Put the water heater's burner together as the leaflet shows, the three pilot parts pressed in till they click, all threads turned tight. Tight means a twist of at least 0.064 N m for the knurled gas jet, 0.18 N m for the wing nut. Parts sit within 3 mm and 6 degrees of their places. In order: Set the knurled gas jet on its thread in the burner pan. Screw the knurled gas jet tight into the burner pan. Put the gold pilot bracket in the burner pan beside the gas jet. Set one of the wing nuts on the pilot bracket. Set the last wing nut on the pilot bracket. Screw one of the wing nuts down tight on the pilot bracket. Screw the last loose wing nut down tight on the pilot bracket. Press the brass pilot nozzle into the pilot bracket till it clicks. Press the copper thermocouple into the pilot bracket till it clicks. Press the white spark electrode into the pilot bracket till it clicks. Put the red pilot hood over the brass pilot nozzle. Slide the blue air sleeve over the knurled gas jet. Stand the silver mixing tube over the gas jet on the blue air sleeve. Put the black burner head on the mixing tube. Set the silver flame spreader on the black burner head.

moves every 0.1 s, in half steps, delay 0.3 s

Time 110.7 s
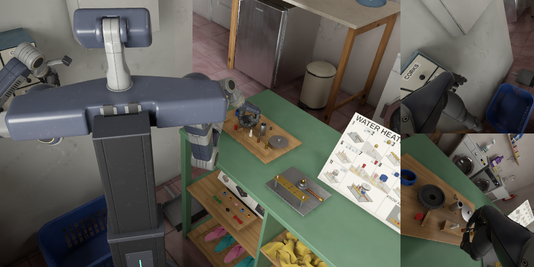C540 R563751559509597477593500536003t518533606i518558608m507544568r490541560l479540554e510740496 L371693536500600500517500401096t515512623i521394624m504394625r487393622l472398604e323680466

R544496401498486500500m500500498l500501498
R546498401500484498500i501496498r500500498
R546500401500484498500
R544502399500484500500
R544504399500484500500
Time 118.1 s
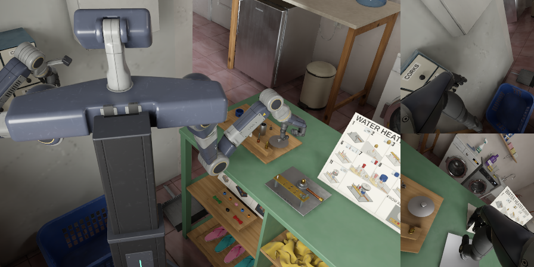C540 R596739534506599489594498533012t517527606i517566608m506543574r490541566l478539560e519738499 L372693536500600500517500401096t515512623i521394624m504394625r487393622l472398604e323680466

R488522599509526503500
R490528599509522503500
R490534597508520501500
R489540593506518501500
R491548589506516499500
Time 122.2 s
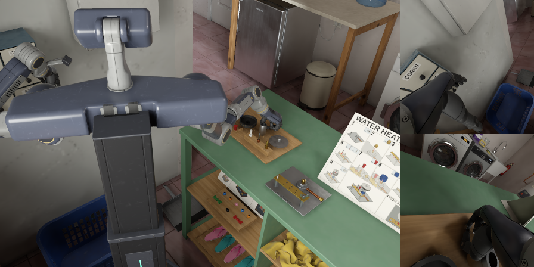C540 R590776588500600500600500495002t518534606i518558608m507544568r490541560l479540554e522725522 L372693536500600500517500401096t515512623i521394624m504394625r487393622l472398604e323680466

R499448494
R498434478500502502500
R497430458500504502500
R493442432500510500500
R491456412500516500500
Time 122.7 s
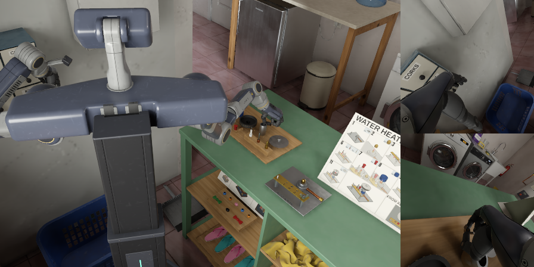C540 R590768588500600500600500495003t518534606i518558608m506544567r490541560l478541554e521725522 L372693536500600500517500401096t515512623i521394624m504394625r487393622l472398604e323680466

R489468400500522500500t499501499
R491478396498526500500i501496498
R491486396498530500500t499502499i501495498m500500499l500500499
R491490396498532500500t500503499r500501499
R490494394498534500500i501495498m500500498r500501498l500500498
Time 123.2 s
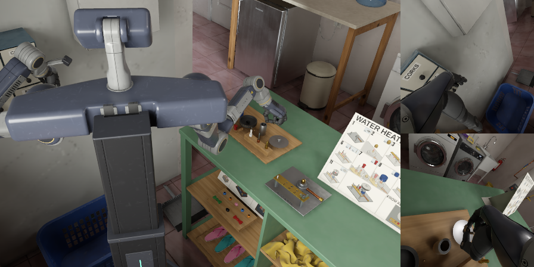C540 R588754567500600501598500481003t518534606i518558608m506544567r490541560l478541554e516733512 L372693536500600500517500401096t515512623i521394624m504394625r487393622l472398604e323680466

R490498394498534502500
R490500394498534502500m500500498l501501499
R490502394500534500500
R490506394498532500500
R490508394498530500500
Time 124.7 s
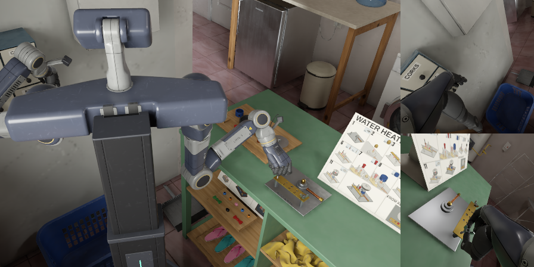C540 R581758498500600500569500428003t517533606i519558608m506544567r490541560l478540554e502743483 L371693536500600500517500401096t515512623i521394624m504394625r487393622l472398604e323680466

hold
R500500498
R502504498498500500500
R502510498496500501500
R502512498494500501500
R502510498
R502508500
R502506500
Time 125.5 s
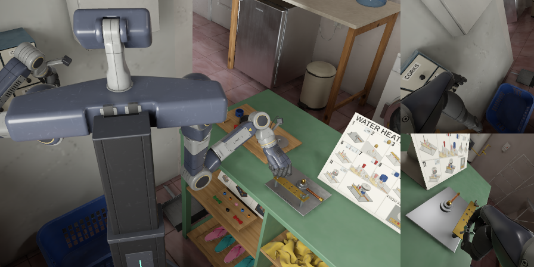C540 R581759498500600497569498428003t517533607i519558608m506544567r490541560l478540554e502743483 L371693536500600500517500401096t515512623i521394624m504394625r487393622l472398604e323680466

R502504500
R500502500
R498502500
R496502499
R497502496
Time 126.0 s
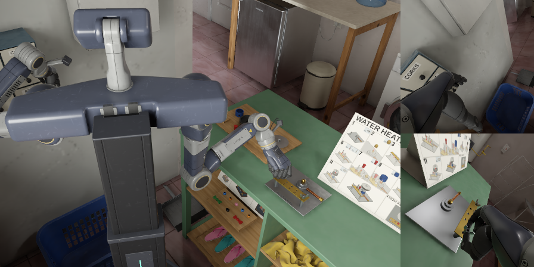C540 R582761498500600496569498428003t517533607i519558608m506544567r490541560l478540554e502743483 L371693536500600500517500401096t515512623i521394624m504394625r487393622l472398604e323680466

R499502494
hold
R501500496
R503500495
R506502497
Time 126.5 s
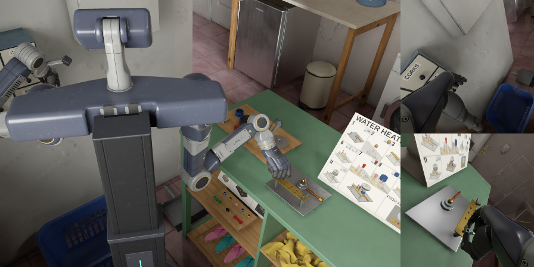C540 R581762498500600496569498428003t517533607i519558608m506544567r490541560l478540554e501743482 L372693536500600500517500401096t515512623i521394624m504394625r487393622l472398604e323680466

R506502499
R502502500
R500502500
R500506500
R500510498
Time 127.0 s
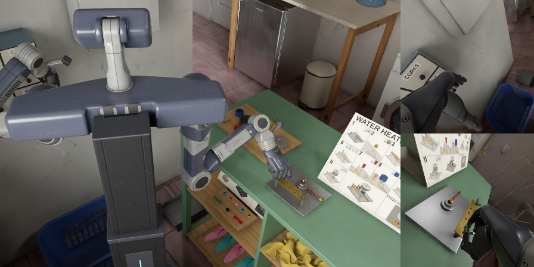C540 R582762498499600496569498428003t517533607i519557608m506544567r490541560l478540554e502743482 L371693536500600500517500401096t515512623i521394624m504394625r487393622l472398604e323680466

R500508498
R500504498
hold
hold
Rt500501499i500499499
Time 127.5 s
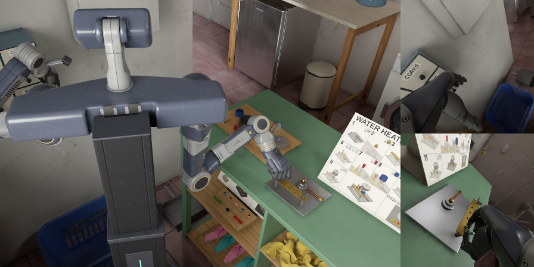C540 R581764498500600496569497428003t517533607i519557608m506544567r490541560l478540554e501743481 L371693536500600500517500401096t515512623i521394624m504394625r487393622l472398604e323680466

Rt500500501i500500501
Rt500498500i500501500
Rt500497500i500503500
Rt500496499i500504499
Rt500494500i499508500m500500502r500500502l500500501
Rt500497500m500499504l500500502
Rm500499505r500500503l500500503
Rm500500504l500500502
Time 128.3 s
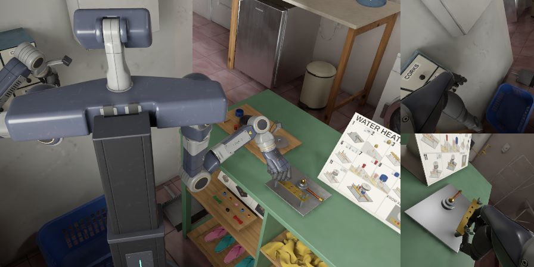C540 R581764498499600496569498428010t517528606i518562607m506544568r490541560l478540555e501743481 L371693536500600500517500401096t515512623i521394624m504394625r487393622l472398604e323680466

Rm500500503r500500502l500500502
R502494498r500500502
R500484498l501500501
R500476498
R502470500r500499501
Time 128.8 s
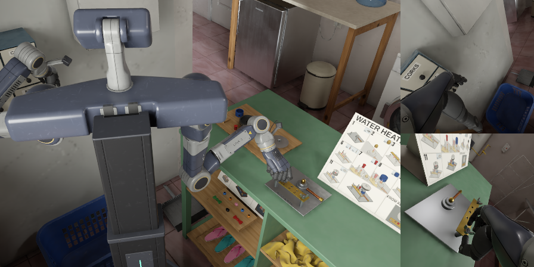C540 R581763498500600496569498428013t517527607i518567608m506543574r490541564l478540558e501743481 L371693536500600500517500401096t515512623i521394624m504394625r487393622l472398604e323680466

R502474498l500499501
Rr500499501
hold
hold
hold
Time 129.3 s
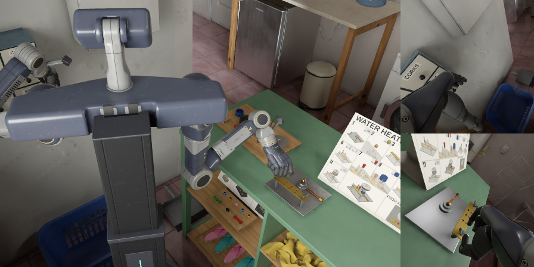C540 R581757498500600496569497428013t517527607i518567608m506543574r490540566l478539559e503743484 L371693536500600500517500401096t515512623i521394624m504394625r487393622l472398604e323680466

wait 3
Rt500500501i499501502
Rt501494509i498509511
Rt500480517i497523517
Rt499469516i498531514
Rt500470508i500525505
Rt498479500i501513499
Rt498490498i501506498
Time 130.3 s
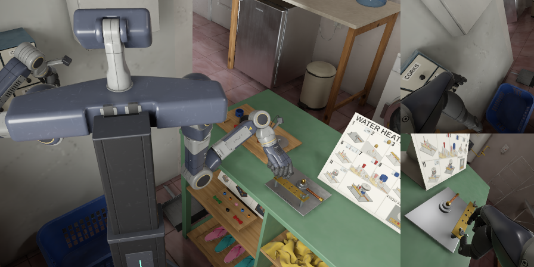C540 R581758498500600496569498428033t518515620i515583623m506543574r490540566l478539559e503743484 L371693536500600500517500401096t515512623i521394624m504394625r487393622l472398604e323680466

hold
hold
R500490498500486500500t500507501i500498500
R497482496502468500500t500516501i500489500
R495482495502450500500t500515501
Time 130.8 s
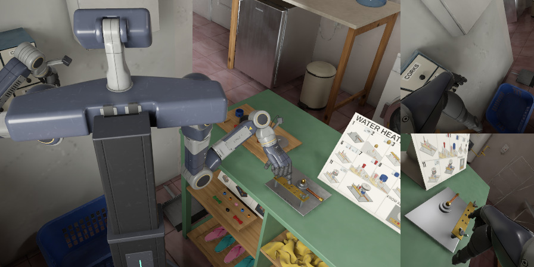C540 R581758498500600496569498428069t515488623i515601625m506543574r490540566l478539559e503743484 L371693536500600500517500401096t515512623i521394624m504394625r487393622l472398604e323680466

R495488495502438502500t500512500
R495490495504434501500t500512500i500492499
R495492495504432499500t500507500i500489500
R495494495502432500500t500506500i500494500
R493496495502432502500t500503500i500495500
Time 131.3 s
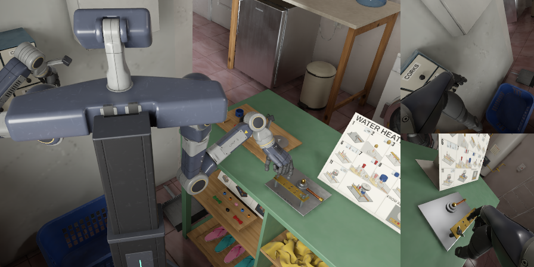C540 R580754498500600497592499462046t515505624i515590625m506543574r490540566l478539559e496743474 L371693536500600500517500401096t515512623i521394624m504394625r487393622l472398604e323680466

R491496493502436502500t500504500i500497500r500500499l501500500
R489498494502446502500t500501500i500498500r500500501
R493500495502468500500t500502500i500497500r500501500
Rt499500500i499500500r500500501
Rt499500500
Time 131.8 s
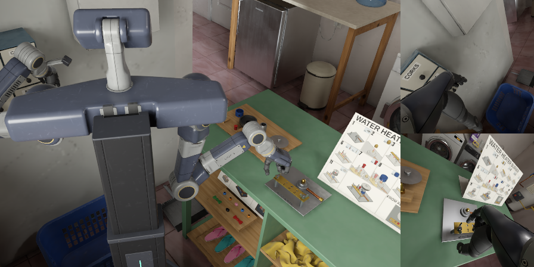C540 R578753496500600500598500522032t515514624i515580625m506543574r490540566l479539559e491742470 L371693536500600500517500401096t515512623i521394624m504394625r487393622l472398604e324680466

R502500498i500501500
R500500500
R493502505
R486502511500500502500t501500500
R484506513
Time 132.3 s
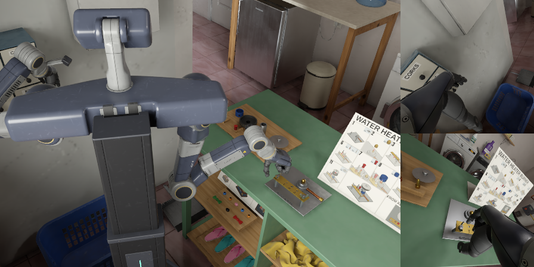C540 R577753496500600500595500531032t514514624i515579625m506543574r490540567l479539559e490742470 L371693536500600500517500401096t515512623i521394624m504394625r487393622l472398604e324680466

R488510512
R493516507
R498518500
R500516498
R502512498
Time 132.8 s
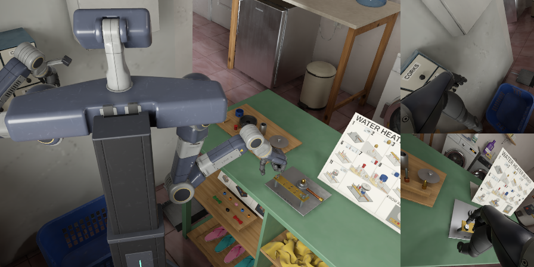C540 R574755500500600500595500531032t515514624i515579625m506543574r490540567l479539559e487741465 L371693536500600500517500401096t515512623i521394624m504394625r487393622l472398604e324680466

R510506496500498500500
R515502495
R517500491
R514502486500498500500
R511500480i499501500
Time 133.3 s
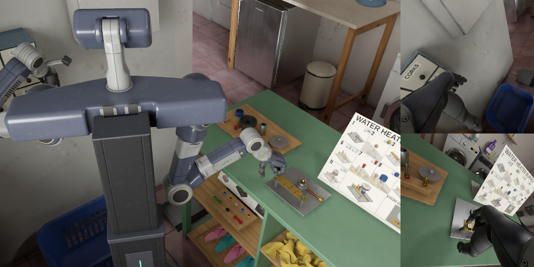C540 R575758499500600500595500532032t515514624i515579625m506543574r490540567l479539559e487741465 L371693536500600500517500401096t515512623i521394624m504394625r487393622l472398604e323680466

R509500478
R504500477500500500500
R498500476i499501500
R492502477500500500500i499500500
R487500482500498500500i499499500e483496493
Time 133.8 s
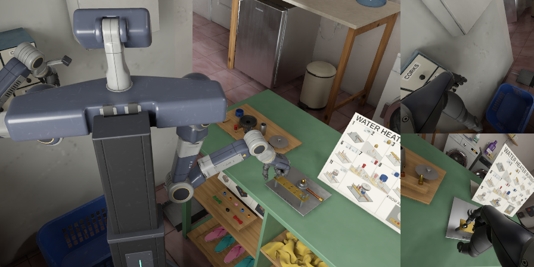C540 R577758496500600500594500533032t515514624i516580625m506543574r490540567l479539559e488742467 L371693536500600500517500401096t515512623i521394624m504394625r487393622l472398604e323680466

R484500487i499497500
R483500493
R482500499500498500500i499494500
R482500503i500493500
R483500507
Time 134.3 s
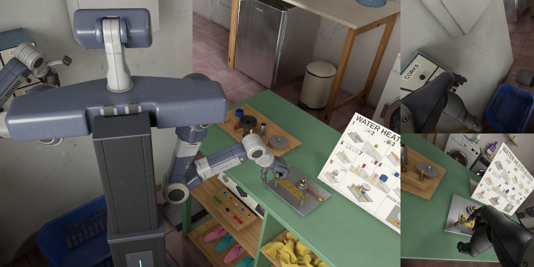C540 R574758493500600500594500534034t515514624i514584625m506543574r490540567l479539559e484740464 L372693536500600500517500401096t515512623i521394624m504394625r487393622l472398604e324680466

R488500512500498500500i502493500
R492500515i502493500
R495500519
R501502520500496502500
R507502519i502500500
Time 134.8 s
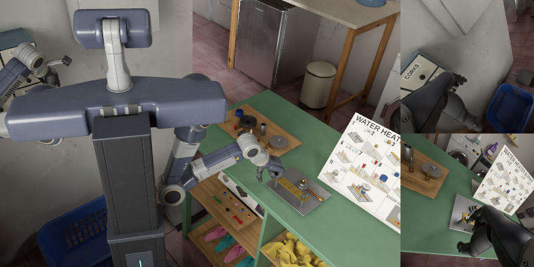C540 R571758495500600500594500535031t515514624i514578625m506543574r490540567l479539559e481739461 L371693536500600500517500401096t515512623i521394624m504394625r487393622l472398604e324680466

R513502516i501502500
R516500513i501504500
R517502507500498500500i501506500
R521502503500496500500i500507500
R520502497i500508500
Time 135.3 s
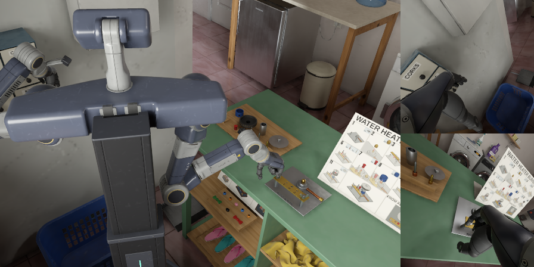C540 R572758499500600500593500537029t515515624i516573625m506543574r490540567l479539559e484740463 L371693536500600500517500401096t515512623i521394624m504394625r487393622l472398604e323680466

R521500490i499508501
R518500485500498500500i499508501
R515500481
R509502478
R502502477500500500500i498503499
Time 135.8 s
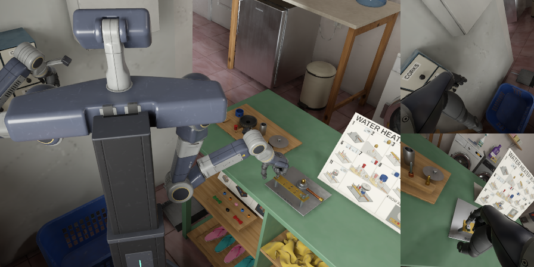C540 R576758498500600500592500539032t515515624i516579626m506543574r490540567l479539559e488742468 L371693536500600500517500401096t515512623i521394624m504394625r487393622l472398604e323680466

R498500478i498501499
R492500479500498500500i498499499
R487500484i499496500
R486500488i500494500
R483500493500498500500i500493500
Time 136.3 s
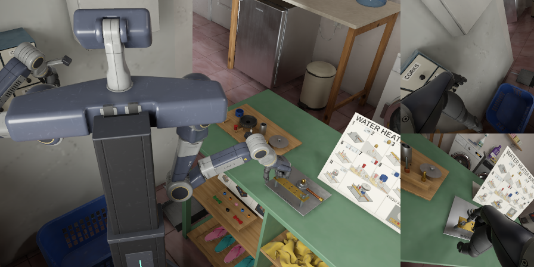C540 R577758493500600500591500541035t515514624i514586625m506543574r490540567l479539559e487742468 L372693536500600500517500401096t515512623i521394624m504394625r487393622l472398604e324680466

R481500497i500492500
R482500503i501491500
R485500509i501491500
R488500512502498502500i502492500
R490500516502496500500i502494500
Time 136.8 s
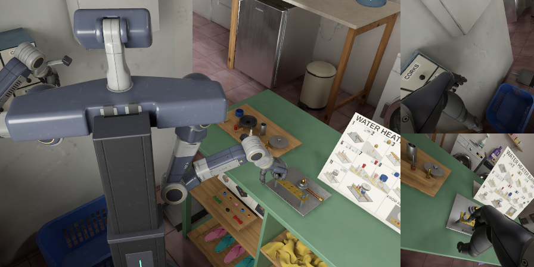C540 R572758492500600500591500541034t516514624i513583625m506543574r490540567l479539559e482740463 L372693536500600500517500401096t515512623i521394624m504394625r487393622l472398604e324680466

R497500519500496500500
R501500520
R507500519i501501501
R513502516500498500500i501503501
R516502511500496500500i501505501
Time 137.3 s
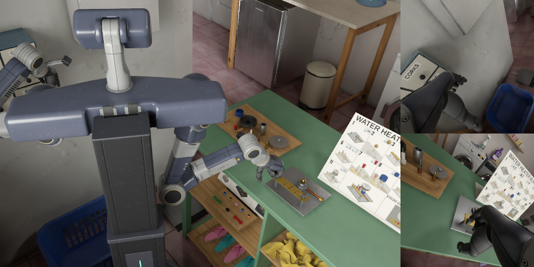C540 R571758496500600500590500543029t515514624i515574625m506543574r490540567l479539559e482739462 L371693536500600500517500401096t515512623i521394624m504394625r487393622l472398604e323680466

R517502507i500506500
R520502501i500507500
R521502494500498500500i500507500
R518500489i499508500
R518500485
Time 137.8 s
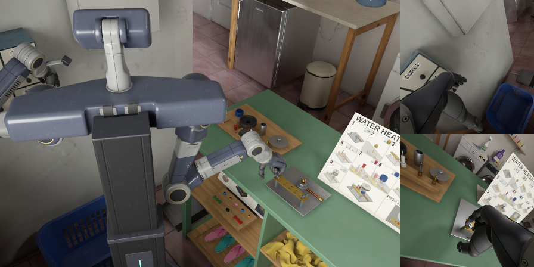C540 R574758499500600500590500545030t515515624i516575625m506543574r490540567l479539559e486741466 L371693536500600500517500401096t515512623i521394624m504394625r487393622l472398604e323680466

R513500482500500500500i498506500
R509500480
R506500485500500500500
hold
R501500494i499499500
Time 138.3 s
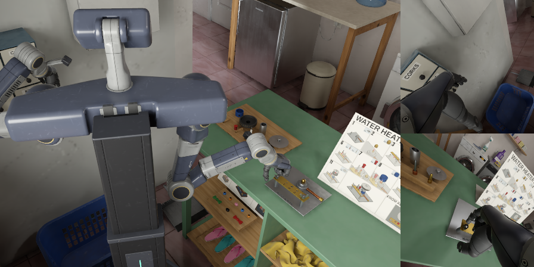C540 R577758497500600500589500546033t515515624i516582626m506543574r490540567l479539559e489742469 L371693536500600500517500401096t515512623i521394624m504394625r487393622l472398604e323680466

Ri499498500
Ri499497500
Ri499496499
Ri499496499
R501500494500498500500i499496499
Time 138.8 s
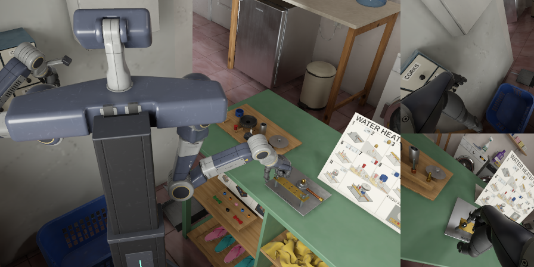C540 R577758495500600500589500546034t515514624i515583626m506543574r490540567l479539559e489742469 L371693536500600500517500401096t515512623i521394624m504394625r487393622l472398604e324680466

R500500488500496500500i500496500
R497500482500494500500i500495500
R495500481500494500500
R491500481500494500500i500495500
R486500486500494500500i500495500
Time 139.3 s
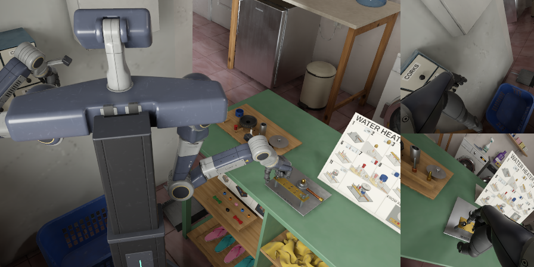C540 R577758494500600500587500549033t515514624i515581625m506543574r490540567l479539559e489742470 L371693536500600500517500401096t515512623i521394624m504394625r487393622l472398604e324680466

R482500491500492502500
R483500495500492502500i501494500
R484500501500494500500
R485500507500492500500
R488500510502492502500
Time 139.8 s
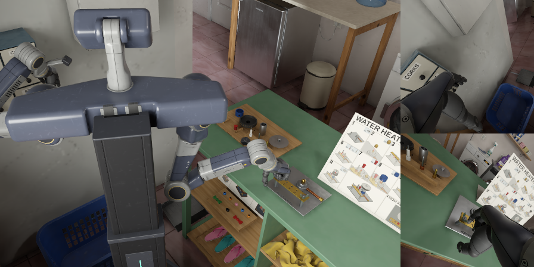C540 R574758491500600500584500554032t515514624i514580625m506543574r490540567l479539559e486741468 L372693536500600500517500401096t515512623i521394624m504394625r487393622l472398604e324680466

R492500513502492500500
R497500517500492500500
R501500518500492500500i502500500
R507502515500492500500i502502501
R513502514500492500500i501504501
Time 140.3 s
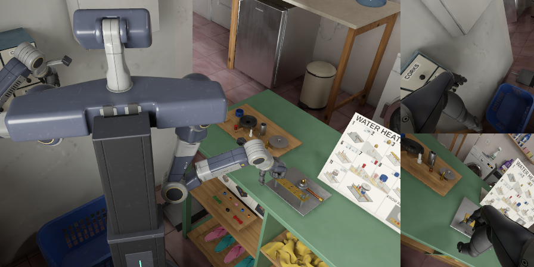C540 R571758494500600500581500559030t515514624i515575625m506543574r490540567l479539559e484741466 L371693536500600500517500401096t515512623i521394624m504394625r487393622l472398604e324680466

R516502511500492502500i500505501
R517502507500492502500i500506500
R518500501500494500500i500507500
R522500496500494500500i499507500
R521500492500494500500i499507500
